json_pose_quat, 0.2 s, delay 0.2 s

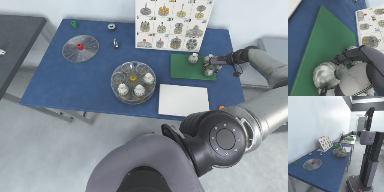R 332 -543 37, 0 0 -100, 81 59 -1, 42, tips 13 10 104, 19 65 105, 6 65 105, -8 34 49. Base. Head -24 67. Camera 103 -27 645, 36 -16 -92, -41 -91 0
{"arm": {"position": [0.332, -0.543, 0.037], "rotation": [0.002, -0.453, -0.891, 0.002], "gripper": 0.042, "thumb": [0.013, 0.010, 0.104], "index": [0.019, 0.065, 0.105], "middle": [0.006, 0.065, 0.105], "ring": [-0.008, 0.034, 0.049]}, "base": [0.000, 0.000, 0.000], "head": [-0.418, 1.171]}

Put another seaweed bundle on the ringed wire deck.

{"arm": {"position": [0.335, -0.536, 0.060], "gripper": 0.026, "thumb": [0.014, 0.023, 0.103], "index": [0.019, 0.060, 0.104], "middle": [0.005, 0.059, 0.104], "ring": [-0.008, 0.036, 0.047]}}
